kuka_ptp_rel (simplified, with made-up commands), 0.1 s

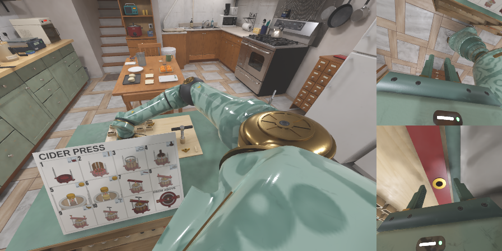R joints 84 41 -106 82 -112 65 -20, 531 -241 43, 12 14 -98, -70 71 2, 68. L joints 122 59 -96 119 153 -122 61, 376 263 350, -1 0 -100, -66 -75 0, 26. Torso joints 395. Base. Head -58 42. Camera 92 -71 588, 40 -63 -67, -84 -54 0

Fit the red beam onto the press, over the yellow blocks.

R: PTP_REL {A1 -0.70, A2 -0.45, A3 0.03, A4 -0.93, A5 0.16, A6 -0.51, A7 -0.27}
